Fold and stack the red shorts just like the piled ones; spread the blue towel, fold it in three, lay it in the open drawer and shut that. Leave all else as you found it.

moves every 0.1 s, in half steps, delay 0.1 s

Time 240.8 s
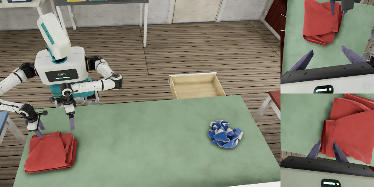C549 R334811430500600500515500401056e263748455 L390782434488598485455508589125e463733477

R454462487
R456462486
R457460484500500500505e477478520
R456460486
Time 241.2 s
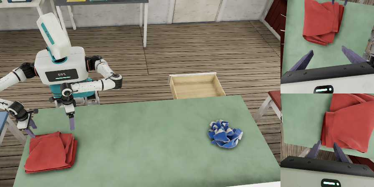C549 R324802427501600500515500401061e256745459 L390782434488598485455508589125e463733477

R457464486
R474478492
hold
hold
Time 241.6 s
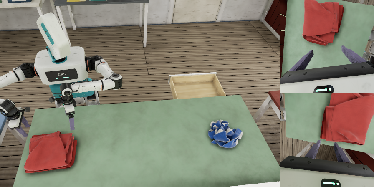C549 R318797425501600500515500401061e254743462 L390782434488598485455508589125e463733477

hold
R500508498500516500500
R497514496502532500497
R497516496502536500500
